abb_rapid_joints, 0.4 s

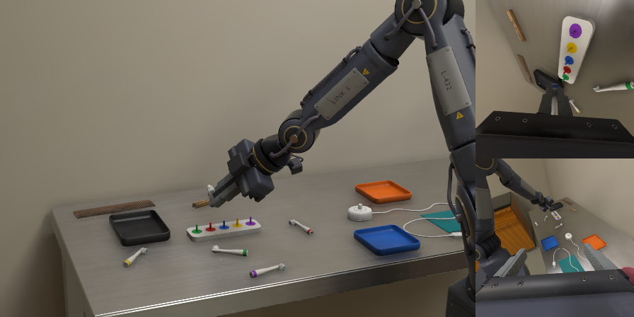R joints -4 -9 -3 120 47 61 90, 350 -83 298, 22 86 -45, 94 -31 -13, 110. L joints -21 37 -63 108 28 -4 45, 499 512 87, 47 56 -68, -84 5 -54, 10. Torso joints 488. Camera -788 971 610, 89 -35 -31, -36 -93 1
T_ROB_R: MoveAbsJ [-4.1,-9.1,-3.0,120.0,47.4,61.3,90.4], vmax, fine, tool0;
T_ROB_R: g_MoveTo 110.0;
T_ROB_L: MoveAbsJ [-20.9,37.4,-63.1,107.9,27.5,-3.8,44.5], vmax, fine, tool0;
T_ROB_L: g_MoveTo 9.9;
Set_torso [488.2];

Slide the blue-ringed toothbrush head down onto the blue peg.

T_ROB_L: MoveAbsJ [-23.4,40.8,-64.1,110.2,13.9,-8.1,31.0], vmax, fine, tool0;
T_ROB_L: g_MoveTo 0.0;
